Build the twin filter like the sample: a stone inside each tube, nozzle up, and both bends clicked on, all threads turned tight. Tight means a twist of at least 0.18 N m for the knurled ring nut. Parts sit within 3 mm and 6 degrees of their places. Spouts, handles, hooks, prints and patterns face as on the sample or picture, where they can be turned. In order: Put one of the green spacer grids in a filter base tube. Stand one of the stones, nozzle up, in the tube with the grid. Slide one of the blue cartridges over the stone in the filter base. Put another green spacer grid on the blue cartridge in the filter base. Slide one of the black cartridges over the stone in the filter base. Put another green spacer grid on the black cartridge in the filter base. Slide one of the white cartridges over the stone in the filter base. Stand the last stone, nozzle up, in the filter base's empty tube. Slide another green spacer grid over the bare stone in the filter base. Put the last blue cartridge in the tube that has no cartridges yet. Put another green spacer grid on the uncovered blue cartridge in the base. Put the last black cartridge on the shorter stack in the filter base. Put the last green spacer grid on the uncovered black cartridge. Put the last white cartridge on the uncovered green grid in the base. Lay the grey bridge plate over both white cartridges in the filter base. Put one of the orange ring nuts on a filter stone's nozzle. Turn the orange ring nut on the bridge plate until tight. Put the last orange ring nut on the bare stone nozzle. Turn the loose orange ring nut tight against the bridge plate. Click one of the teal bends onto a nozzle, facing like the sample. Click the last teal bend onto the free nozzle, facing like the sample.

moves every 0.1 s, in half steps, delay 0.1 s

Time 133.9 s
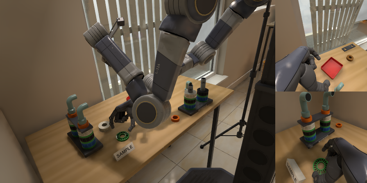C527 R472618400481580443405500532043t515507619i515587620m506543574r490540566l478539559e574563460 L480560441551580531551500414043t515493619i515414620m506456574r490460566l479461560e506568356

hold
hold
R502512501
R499526502500498500500
R500538500
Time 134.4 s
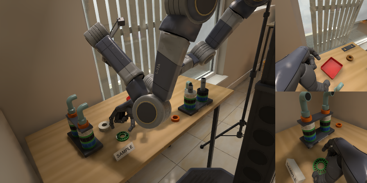C527 R472619400481580443405500532043t515507619i515587620m506543574r490540566l478539559e574563460 L481560441551580531551500414043t515493619i515414620m506456574r490460566l479461560e506568356

R502542501 L502500501
R502530501
R503516499t500502497i501496494
R502512501t500505492i501495492
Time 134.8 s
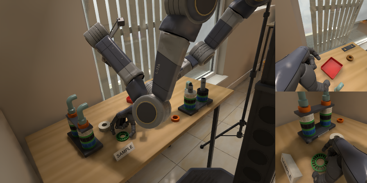C527 R472627400481580443405500531043t515507619i515587620m506543574r490540566l478539559e572562457 L480560442551580531551500414043t515493619i515414620m506456574r490460566l479461560e506568356

R503514499i500495492
Rt500505493i501496493
R502502501t500505494i501496495
R502500501t499503500i500498500
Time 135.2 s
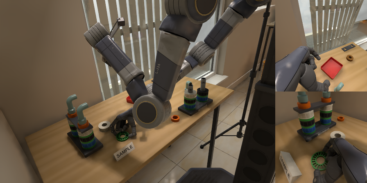C527 R472630400481580443405500531035t516512611i515580610m506543574r490540566l478539559e571562456 L481560442551580531551500414043t515493619i515414620m506456574r490460566l479461560e506568356

Rt500505501i500495501m500500498r500500498l501501498
Rt500507501i501492500m500500497r500500497l501501497
Ri501492499m500500497
Rt500507499i501493498m500500497r500500497l501501498
